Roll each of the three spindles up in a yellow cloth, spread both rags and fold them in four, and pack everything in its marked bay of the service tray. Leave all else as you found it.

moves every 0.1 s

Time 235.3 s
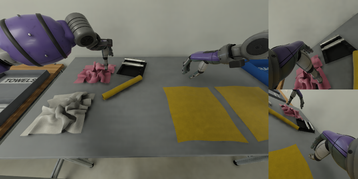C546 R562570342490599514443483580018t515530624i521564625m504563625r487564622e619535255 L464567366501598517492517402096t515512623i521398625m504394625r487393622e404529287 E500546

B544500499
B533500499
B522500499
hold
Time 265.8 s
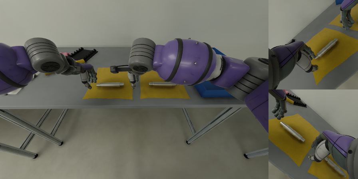C546 R495581336500600502484498599028t515526624i521569625m504568625r487569622e573540295 L446581336500600502485502401027t515474624i521432625m504432626r487431622e383533262 E500546

R477507493500498500500 L491508492500502500500
R485515493 L495515492
R492522493 L498521492
R497521494 L501521494
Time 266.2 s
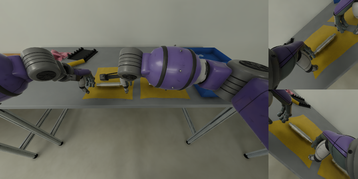C546 R488587333500600502482498598028t515526624i521569625m504568625r487569622e567544296 L443587332500600502483502401027t515474624i521432625m504432626r487431622e381535258 E500546

R499516496 L501516496
R500509498 L500509498
hold
hold
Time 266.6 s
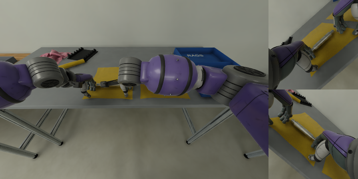C546 R487591332500600502482498598028t515526624i521569625m504568625r487569622e567546296 L443591331500600502483502401027t515474624i521432625m504432626r487431622e381537257 E500546

R500502500 L500502500
R500503500 L500503500
R500504500 L500504500
R500504500 L500504500
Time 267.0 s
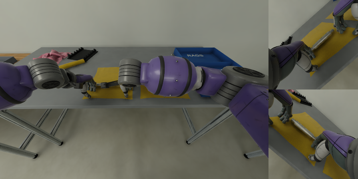C546 R487592332500600502482498598028t515526624i521569625m504568625r487569622e567547296 L443592331500600502483502401027t515474624i521432625m504432626r487431622e381537257 E500546

hold
hold
R500501501t500502500i500497500m500498500r500496500 L500501501t500497500i500502500m500504500r500503500
R500501502t500505500i500495500m500496500r500494500 L500501502t500495500i500505500m500506500r500505500
R500501503i500495500r500494500 L500501503r500505500
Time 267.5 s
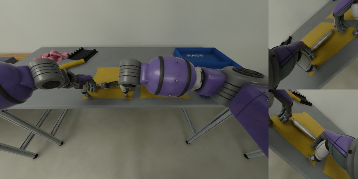C546 R487592332500600502482498598024t515527624i521566625m504567625r487566622e567547296 L443592331500600502483502401023t515472624i521434625m504435626r487434622e381537258 E500546

R500501503t500504500i500495500m500496500r500494500 L500501503t500496500i500505500m500506499r500505500
R500501503t500504500i500495500m500496500r500494500 L500501503t500496500i500505500m500506500r500505500
Rt500504500i500495500m500496500r500494500 L500501503i500505500m500505500r500505500
R500501502t500504500i500494500m500496500r500494500 L500501503t500496500i500505500m500505500r500505500
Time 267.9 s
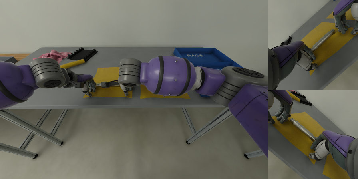C546 R487592333500600502482498598013t515532624i521560626m504562625r487558622e567547296 L443592332500600502483502401011t515467624i521440625m504442626r487440622e382537258 E500546

R500501503t500504500i500494500m500496500r500494500 L500501503t500496500i500505500m500506500r500505500
R500501503t500504500i500494500m500496500r500494499 L500501503t500496500i500505500m500506500r500505500
R500501503t500505500i500494500m500496500r500494499 L500501503t500496500i500505500m500506500r500505500
Rt500505500i500494499m500496500r500494500 Lt500495500i500506500m500506500r500505500
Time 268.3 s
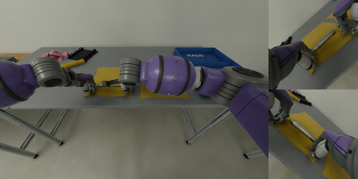C546 R487592334500600502482498598003t515537624i521554626m504557625r487551621e567547296 L443592334500600502484502401001t515464624i521446626m504448626r487446622e382538259 E500546

Rt500505500i500493498m500495500 L500501501500501500500t500495500i500506500r500506500
Rt500505500m500495500 Lt500494500i500506499r500505500
Rt500506500m500495500 L500502500t500494500
Rt500507499m500495500 Lt500493499m500501499
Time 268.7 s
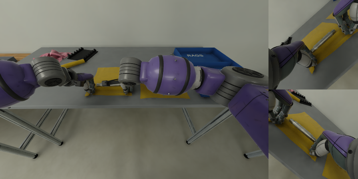C546 R487592334500600502482498598000t515540625i521549625m504551625r487547622e567547296 L443592334500600502483502402000t515460625i522450626m504452626r487452622e382538259 E500546

Rt500507499m500495500 Li499501500m500502499
Rt502516494i499492497m500497498 Lt502484494i498509497m501505498
Rt504529487i498484493m501494495 Lt503472487i498517493m501509496
Rt505538480i498478490m501491494 Lt505464480i498522489m501511494
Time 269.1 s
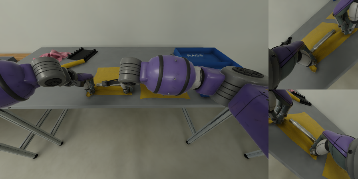C546 R487592334500600502482498598000t514543625i521550626m504548625r487547622e567547296 L443592334500600502483502402000t514457625i521450626m504454625r487453622e382538259 E500546

Rt506534481
Rt506532482 L500501500
Rt507531483 Lt505467481
hold
R500499501i498480490 L500500500
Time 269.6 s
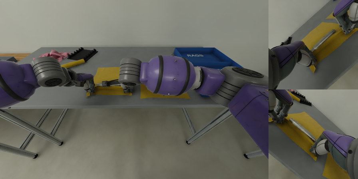C546 R487593334500600502482498598000t512549623i521548625m502547624r487547622e567547296 L443592334500600502483502402000t515455624i521449626m506454625r487453622e382538259 E500546

R500496502 L500497501
R500492503 L500493503
R500489504e500491502 L500489505
R499487505e500489502 L500487505e501492503
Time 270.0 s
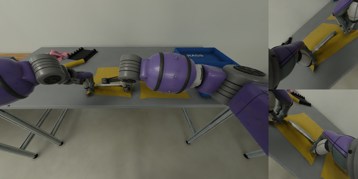C546 R487590335500600502482498598000t512549623i521548625m502548624r487547622e567545296 L443590335500600502483502402000t515455624i521449626m506454625r487453622e382537259 E500546

R499487506 L500487506
R500488508 L500488508
R500490510t503494501i500502500m502503501r500504500 L501490510
R500491511499500500500 L501491512499500500500
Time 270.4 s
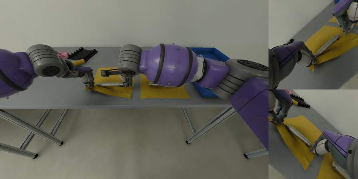C546 R487585338500600502482498598000t512549623i521548625m502548624r487547622e566542297 L443585337500600502483502402000t515455624i521449626m506454625r487453622e383534262 E500546

R500493512 L500493512
R500494512499500500500t504520491i498486494m501495497 L500493512
R500495509t503518492i498487495m500496498 L500495509
R500496506t502508496i499492497m499499499 L500497506499500500500
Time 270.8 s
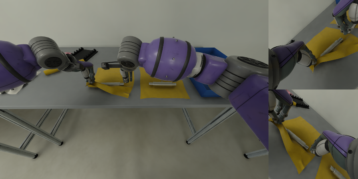C546 R487582343500600500483500598000t514547623i521552626m504549624r487550622e564541297 L443582342500600501483501402000t515455624i521449626m506454625r487453622e385534265 E500546

R500499503t501498500i501497499m499502501
R500500501t501498500 L500500501
hold
L500500500
hold
R500501499t500498500i500499500m499503501r500502500
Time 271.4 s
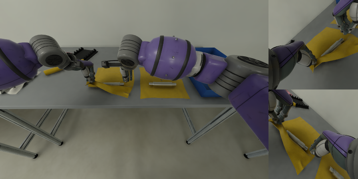C546 R487582344500600500483500598000t514545623i522552626m503549625r487550622e564541297 L443582343500600500483500402000t515455624i521449626m506454625r487453622e386534265 E500546

R499501497500501500500t500489501i501507501m498511502r500509500
R499502494500503500500t499479501i502519502m498517502r500514500
R498503491501505500500t500478501i500520501m500516500r501516500
R497503489501505500500i499514499m501513499r501510499
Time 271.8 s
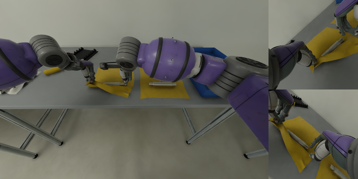C546 R487583341500600501487499599023t513528624i524568628m502565626r487564622e564541297 L443582343500600500483500402000t515455624i521449626m506454625r487453622e386534265 E500546

R496503489501505500500t501493500i498505498m502507499r500508500
R497504489500506500500t501498500
R498506490500506500500
R498508493500504500500i499500500e498503500
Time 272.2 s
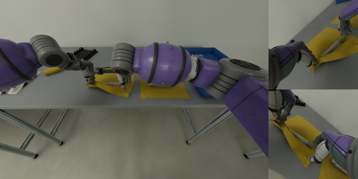C546 R486584337500600502495498600036t514521624i522573626m504572625r487571622e562543298 L443582343500600500483500402000t515455624i521449626m506454625r487453622e386534265 E500546

R498511495500503500500t500501500i499499500e498503500
R499513496t501501501e497504500
R500515497500502500500
R500514498
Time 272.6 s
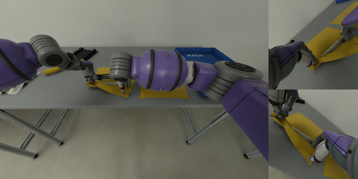C546 R485589335500600502498498600035t515522624i521572626m504572625r487572622e561545298 L443582343500600500483500402000t515455624i521449626m506454625r487453622e386534265 E500546

R499511499500501500500
R499507499
hold
hold
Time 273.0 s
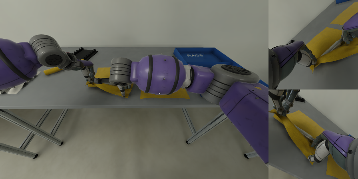C546 R485592335500600502499498600034t515522625i521572626m504572625r487572622e560547297 L443582343500600500483500402000t515455624i521449626m506454625r487453622e386534265 E500546

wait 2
Rt500505500i500494500m500495500r500494500
hold
Rt500506500i500494500m500495500r500494500
Rt500505500i500493500m500495500r500494500
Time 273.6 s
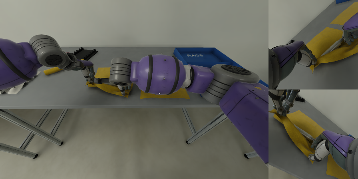C546 R485592335500600502499498600023t515527625i521565626m504566625r487565622e560547297 L443582343500600500483500402000t515455624i521449626m506454625r487453622e386534265 E500546

Rt500505500i500494500m500495500r500494500
Rt500505500i500493500m500495500r500494500
Rt500505500i500493500m500495500r500494500
Rt500505500i500493500m500495500r500494500
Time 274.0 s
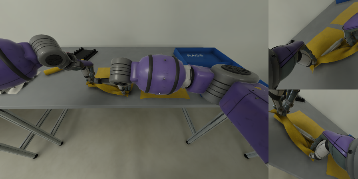C546 R485592335500600502499498600010t515533625i521557626m504560625r487557622e560547297 L443582343500600500483500402000t515455624i521449626m506454625r487453622e386534265 E500546

Rt500505500i500493499m500495500r500494500
Rt500506500i500493499m500494500r500494500
Rt501506500i500493499m500494500r500494499
Rt501506500m500494500r500494499
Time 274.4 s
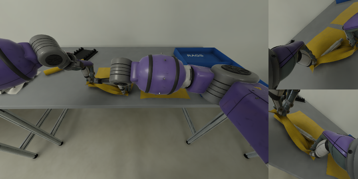C546 R485592335500600502499498600000t514537625i521551626m504554626r487551622e560547297 L443582343500600500483500402000t515455624i521449626m506454625r487453622e386534265 E500546

Rt501507500m500494500
Rt501504499i500498499
Rt501510497i499494498m501498499
R501503500t502515495i499491497m501497498
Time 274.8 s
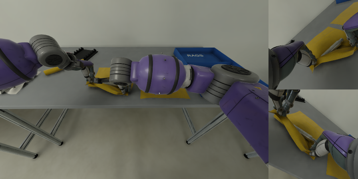C546 R485592335500600502499498600000t514538626i522550626m504549626r487547621e560546297 L443582343500600500483500402000t515455624i521449626m506454625r487453622e386534265 E500546

hold
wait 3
R501500502
R502496503500499500500
R502491504500497500500
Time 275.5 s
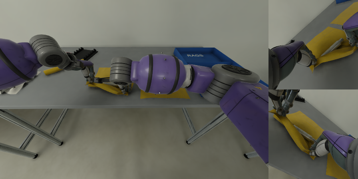C546 R485592335500600502499498600000t515538626i522550626m504550626r487547621e561546297 L443582343500600500483500402000t515455624i521449626m506454625r487453622e386534265 E500546

R501487504500496500500
R501487505500496500500
R502488507500496500500
R502489509500495500500
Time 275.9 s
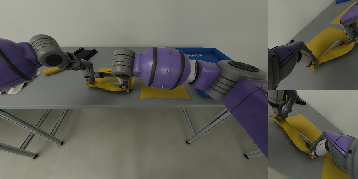C546 R486587337500600501493499600000t515538626i522550626m504550626r487547621e562544297 L443582343500600500483500402000t515455624i521449626m506454625r487453622e386534265 E500546

R501491510500495500500
R502493511499495500500
R501494511499495500500
R501495510500496500500
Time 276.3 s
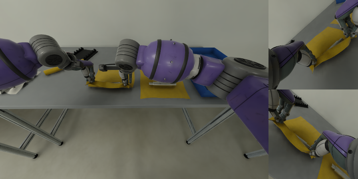C546 R486583341500600501486499599000t515538626i522550626m504550626r487547621e563542298 L443582343500600500483500402000t515455624i521449626m506454625r487453622e386534265 E500546

R500496507500497500500
R501498504500498500500
hold
hold
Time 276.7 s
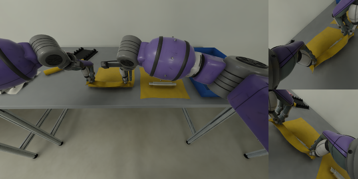C546 R487582344500600500482500598000t515538626i522550626m504550626r487547621e564541298 L443582343500600500483500402000t515455624i521449626m506454625r487453622e386534265 E500546

hold
hold
R501500502e501497500 L500501503
R502501505e501497500 L499501506
R503501509e498497501 L499502510
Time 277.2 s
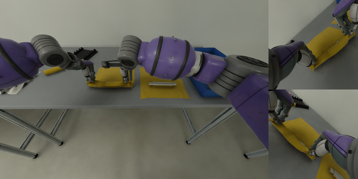C546 R487583345500600500482500598000t515538626i522550626m504550626r487547621e564540298 L443582345500600500483500402000t515455624i521449626m506454625r487453622e386534266 E500546

R503502512 L499502512
R503502512 L499503513
R503503512499500500500 L499504513
R502505512 L500505513499500501500
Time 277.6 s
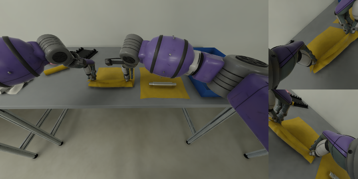C546 R488584350500600499482501598000t515538626i522550626m504550626r487547621e563540298 L443584350500600499483499402000t515455624i521449626m506454625r487453622e388534269 E500546

R501506512498500500500 L500506513498500501500
R501508512497500499500 L500508512497499501500
R500508511497500499500 L500509511497499500500
R500510510497500499500 L500510510497500500500
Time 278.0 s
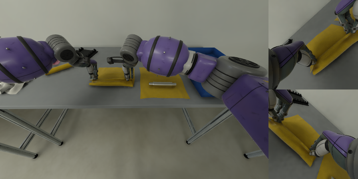C546 R488587354501600496482504598000t515538626i522550626m504550626r487547621e560541298 L443586355499600495483495402000t515455624i521449626m506454625r487453622e392535274 E500546

R500510508497500500500 L500510508497500501500
R500509506497500500500 L500509506498500501500
R500507504 L500507504
R500504502 L500504502499500500500
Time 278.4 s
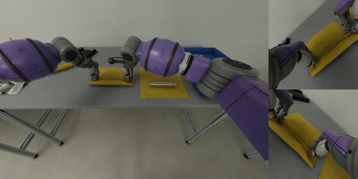C546 R488590357501600492482508598000t515539626i522550626m504550626r487547621e558543298 L443590357499600492483492402000t515455624i521449626m506454625r487453622e395537276 E500546

hold
hold
hold
hold
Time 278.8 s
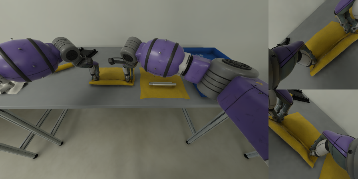C546 R488591357501600492482508598000t515539626i522550626m504550626r487547621e558543298 L443591357499600491483491402000t515455624i521449626m506454625r487453622e395537277 E500546

hold
hold
hold
hold
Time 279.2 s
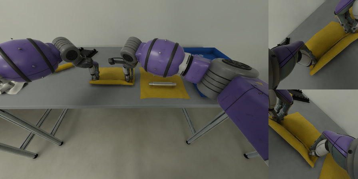C546 R488591357501600492482508598000t515539626i522550626m504550626r487547621e558543298 L443590357499600491483491402000t515454624i521449626m506454625r487453622e395537277 E500546

hold
hold
hold
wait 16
R500500502t501513496i498492497m500498498 L499500501t504470483i498522489m499509494
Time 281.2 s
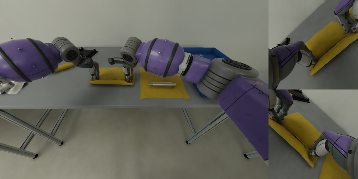C546 R488591357501600492482508598000t515539626i522550626m504550626r487547621e558543298 L443590357499600491483491402000t515454624i521449626m506454625r487453622e395537277 E500546

R500500503t501507497i499498499m500503499r500505501 L499500502t503482491i499512495m499501498r500495500
R500500503t501497499i499510501m500510500r500512501 L500500503t501503499i500495500m499490500r500489500
R500500503t501492499i499511499m500513500r499516501 L500501503t500515501i500489500m499488500r500486500
R500501503t501490499i499512499r500511500 L500501502t500517501i500486500m499485501r500489500
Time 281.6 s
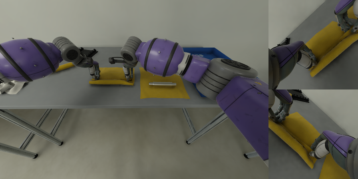C546 R488591358501600492482508598006t515537624i521557626m504558625r487558622e557543298 L443591359499600491483491402000t516458623i521444626m505447625r487443622e396537277 E500546

R500501503t500493500i500507499r500506500 L500500502t499512501i500492499m499489500r500493500e500496500
Ri500503500 Li500498499m499494500
hold
hold
Ri500499500
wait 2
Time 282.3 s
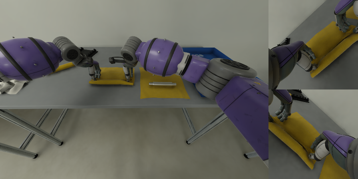C546 R488591359501600492482508598018t515530624i521563625m504563625r487563622e557543298 L443591359499600491483491402018t515470624i521437625m504437625r487436622e396536277 E500546

R500496500 L500497501
R500492501 L500493501501500500500
R501487501501500500500 L499487501502500500500
R501484501502500500500 L499484501502500500500
